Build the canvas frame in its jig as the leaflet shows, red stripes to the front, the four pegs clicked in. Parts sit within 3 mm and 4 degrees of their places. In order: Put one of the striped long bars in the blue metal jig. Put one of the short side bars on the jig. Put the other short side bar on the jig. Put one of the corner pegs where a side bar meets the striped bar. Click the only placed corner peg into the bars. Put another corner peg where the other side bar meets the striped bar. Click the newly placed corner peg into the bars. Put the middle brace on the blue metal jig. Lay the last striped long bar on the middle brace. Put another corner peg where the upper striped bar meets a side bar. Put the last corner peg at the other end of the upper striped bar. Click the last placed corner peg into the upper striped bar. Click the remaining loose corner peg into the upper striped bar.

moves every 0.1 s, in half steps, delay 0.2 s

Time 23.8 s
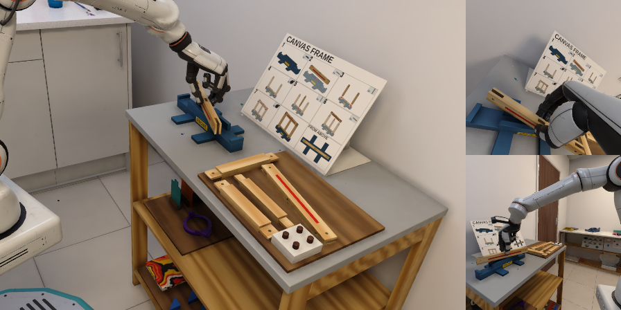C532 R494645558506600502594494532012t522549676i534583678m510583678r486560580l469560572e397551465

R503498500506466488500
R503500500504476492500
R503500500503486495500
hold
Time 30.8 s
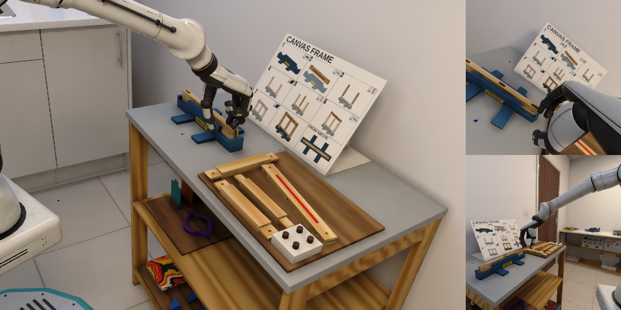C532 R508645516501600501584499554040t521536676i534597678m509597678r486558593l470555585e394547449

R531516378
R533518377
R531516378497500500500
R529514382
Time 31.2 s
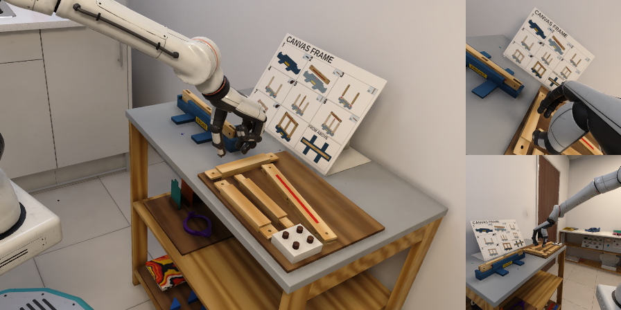C532 R516648486499600501583500555040t521536676i534597678m509597678r486558593l470555585e397547444

R525510393
R520508410
R516506434497498500500
R509504460
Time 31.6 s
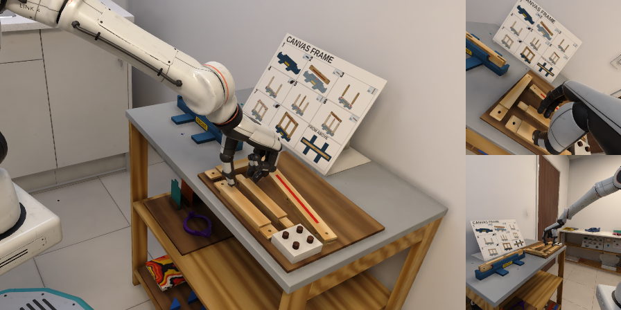C532 R523651461499600501583500555040t521536676i534597678m509597678r486558593l470555585e402549440

R502502480
hold
hold
R498498501
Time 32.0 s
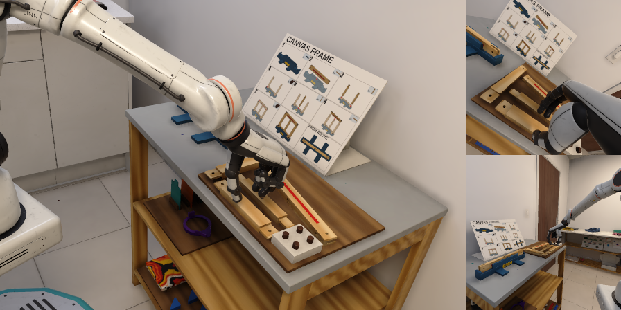C532 R525652453499600501583500556040t521536676i534597678m509597678r486558593l470555585e404549439

hold
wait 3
R497498502
hold
hold
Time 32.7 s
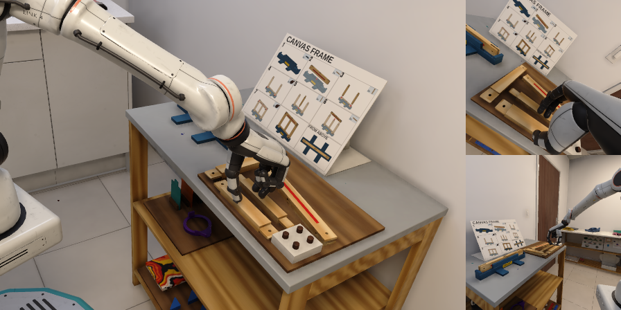C532 R525652453499600500583500556040t521536676i534597678m509597678r486558593l470555585e404549439

hold
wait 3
R498514501
R498530501
R498538501
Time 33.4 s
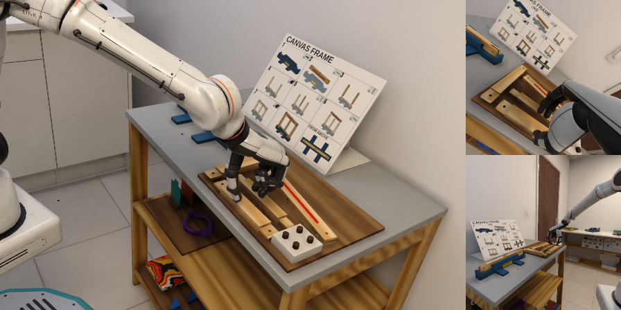C532 R525652454499600500583500556040t521536676i534597678m509597678r486558593l470555585e404549439

R497534500
R497526500
R499518498
R497512500
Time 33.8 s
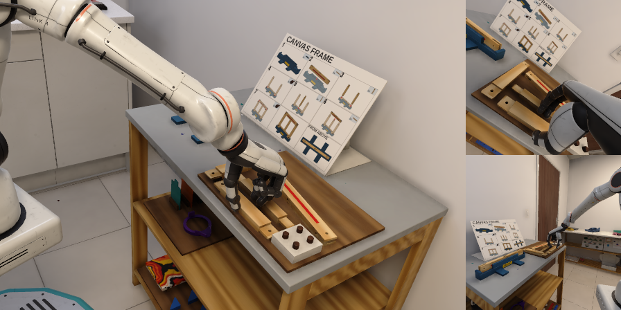C532 R525660454499600500583501556040t521536676i534597678m509596678r486558593l470555585e407550438

Rt500503501i500496500m500500502
Rt500505501i500494500m500498502
R498508501t500505500i500494500m500498501
Rt500502500i500494500m500501501
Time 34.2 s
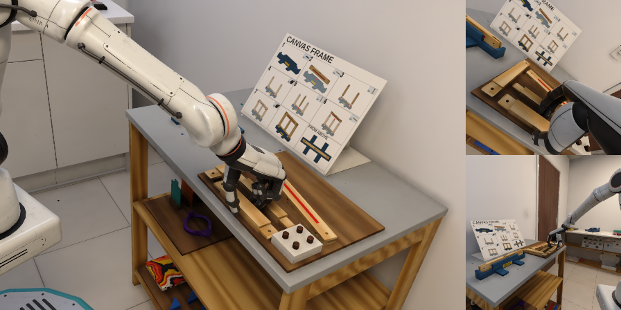C532 R525661454501600500583499556036t521537677i534595678m509593677r486558593l470555585e407550438

Rt501509498i499497499m500498500l500500499
Rt502525493i498490497m499491497r500500497l500501497
Rt504539486i497484494m499485494r500500496l501500496
Rt504539486i498483494m499484493r500500496l501501496
Ri498482494r499500496l501501496
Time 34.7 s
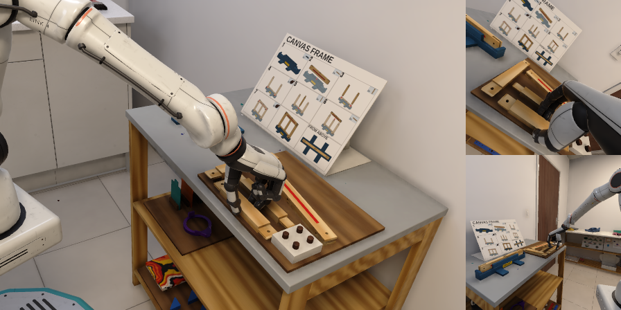C532 R525661454500600500583499556029t521540677i534591678m509590677r486558593l470556584e407550438

Rt504537487r499500496l501501496
Rt503536487r500501496
Rt503535488i497484495m499485495r500501496l500501497
Rt503534488m499486495r500501496l500501497
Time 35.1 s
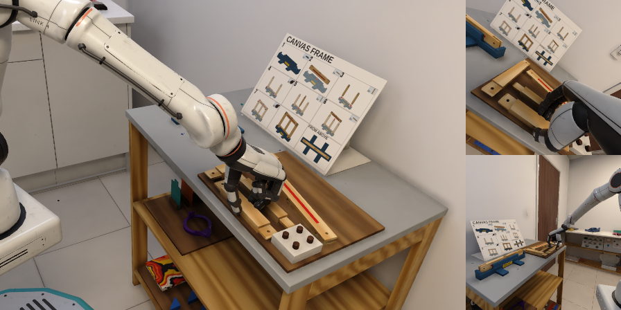C532 R525661454500600500583500556028t521541677i534590678m509590677r486557587l470557578e407550438

Rt504537487i497483495m499484494r499501496l500501497
R497496500t504540485i498481494m500483493l500501497
R497488500r500502498
R500476500m499482492r500502498
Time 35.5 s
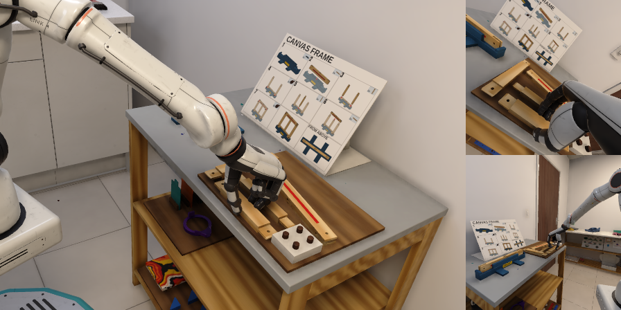C532 R525661454500600500583500556028t521541677i533590678m508590677r486558582l469558575e407550438

R498466504t504540485i497480493l500501499
R492462516495496497500r499501499
R486462534491492492500
R477458554484484487500
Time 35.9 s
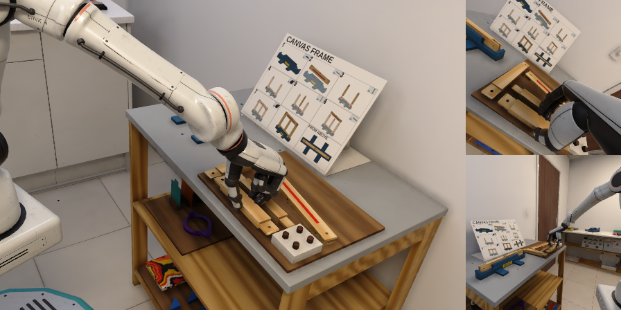C532 R524656454500600500583500556028t521542676i534590678m508590677r486560580l469559572e404549439

R469452573481478482500
R460448591480474478500
R452446604480470472500
R449448607482468471500
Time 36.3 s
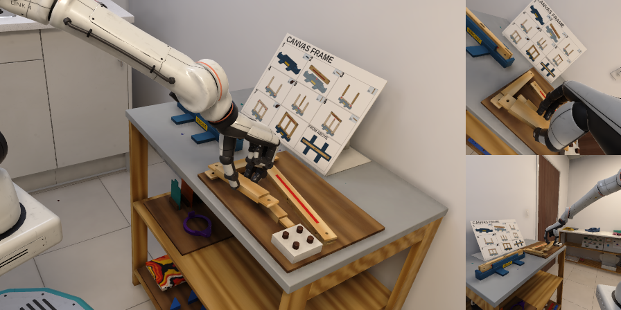C532 R520647467513599488574499567027t521542677i534590678m508590677r485561579l468560572e391546442

R449450607485466471500
R451454605486466470500
R449458607488466469500
R449462607490466465500
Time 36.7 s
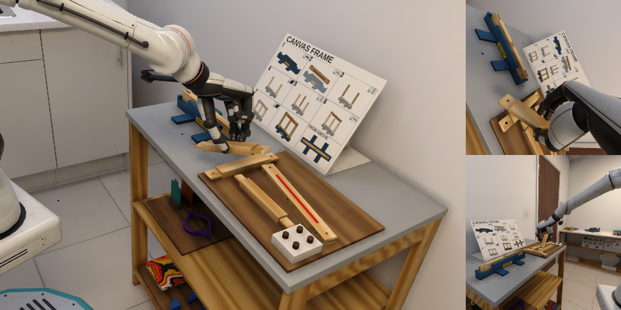C532 R510635490539590481555494583027t521542677i534590678m508590677r485561579l468560572e376545440

R449464607492464461500
R449468607495464458500
R449472609497464454500
R447472613497464454500
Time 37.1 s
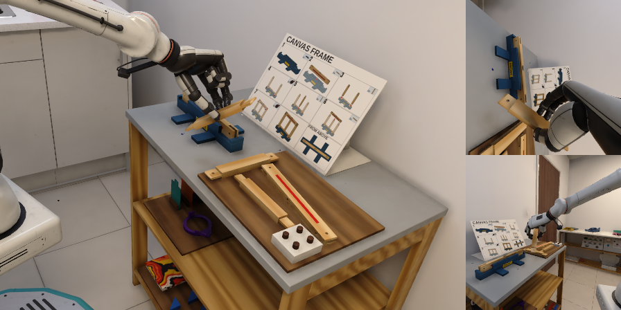C532 R501626513567573487529490595027t521542677i534590678m508590677r485561579l468560572e368546435

R444474616498464456500
R443478622501462459500
R448486618501462463500
R455490617500462464500
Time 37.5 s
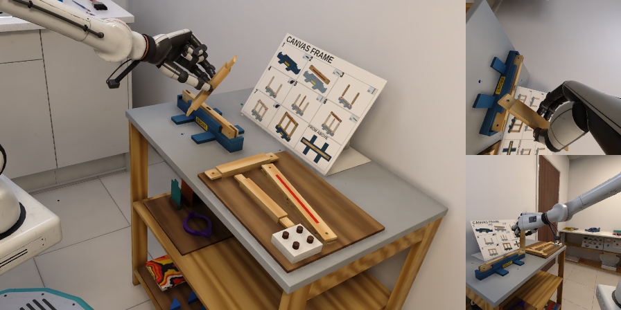C532 R491618538589545507499488599027t521542677i534590678m508590677r485561579l468560572e371546434

R459496616500462464500
R465506614500460464500
R469514606501460466500
R473524588504462469500
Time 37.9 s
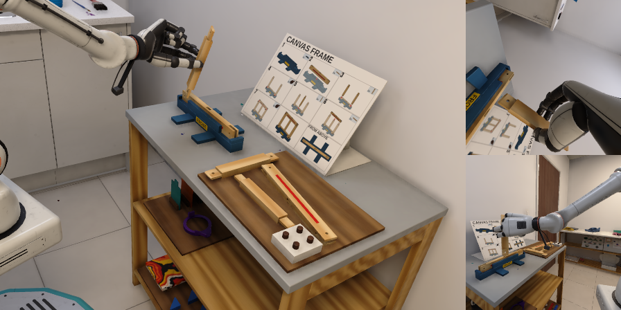C532 R482615562593523528473492596027t521542677i534590678m508590677r485561579l468560572e377545441

R478530563504468476500
R488528540503478485500
R496520518501488492500
R501510504500494497500
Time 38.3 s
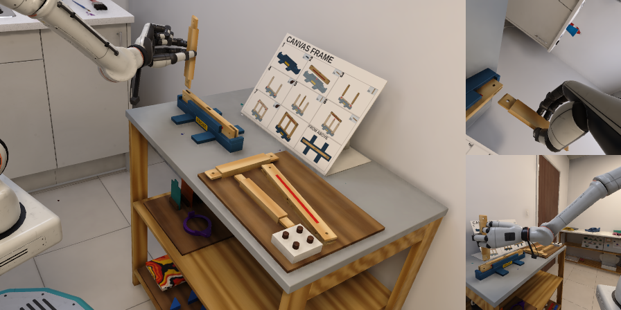C532 R474619584584501554446500584027t521542677i534590678m508590677r485561579l468560572e390548458

hold
hold
hold
hold
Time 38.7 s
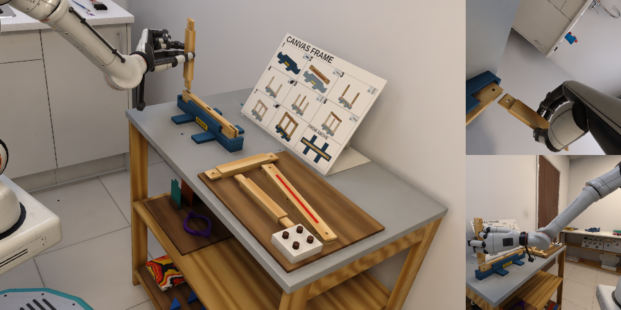C532 R473621586582499557443501582027t521542677i534590678m508590677r485561579l468560572e391548460

hold
hold
R502498496
R503498495
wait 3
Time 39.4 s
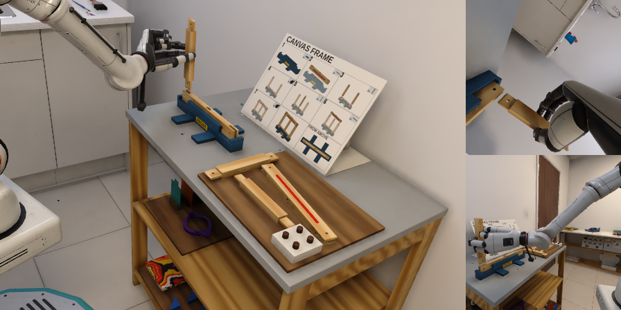C532 R474621586582499557443501582027t521542677i534590678m508590677r485561579l468560572e392548459

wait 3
R499500498
R499502498502498499500
R499504498
R499504498500498500500
R499506498
